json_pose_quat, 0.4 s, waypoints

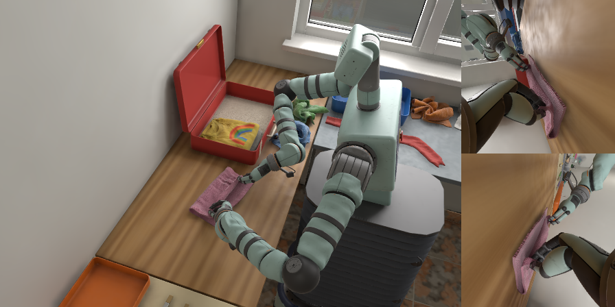R 432 56 30, 74 -19 -64, 29 95 7, 1, tips 12 37 103, 17 50 105, 4 50 106. L 479 249 30, 74 -18 -64, 18 98 -7, 0, tips 10 -36 103, 17 -47 105, 3 -49 105. Base. Camera 145 1170 1171, 22 -71 -67, -94 -33 4
{"right": {"position": [0.432, 0.056, 0.030], "rotation": [0.420, 0.149, 0.895, -0.034], "gripper": 0.001, "thumb": [0.012, 0.037, 0.103], "index": [0.017, 0.050, 0.105], "middle": [0.004, 0.050, 0.106]}, "left": {"position": [0.479, 0.249, 0.030], "rotation": [0.416, 0.070, 0.904, -0.070], "gripper": 0.000, "thumb": [0.010, -0.036, 0.103], "index": [0.017, -0.047, 0.105], "middle": [0.003, -0.049, 0.105]}, "base": [0.000, 0.000, 0.000]}

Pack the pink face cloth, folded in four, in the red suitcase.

{"right": {"position": [0.419, 0.063, 0.026], "rotation": [0.418, 0.149, 0.896, -0.032], "gripper": 0.019, "thumb": [0.013, 0.023, 0.105], "index": [0.018, 0.054, 0.105], "middle": [0.003, 0.053, 0.106]}, "left": {"position": [0.465, 0.249, 0.025], "rotation": [0.412, 0.070, 0.906, -0.071], "gripper": 0.018, "thumb": [0.013, -0.024, 0.104], "index": [0.018, -0.054, 0.105], "middle": [0.003, -0.054, 0.105]}}
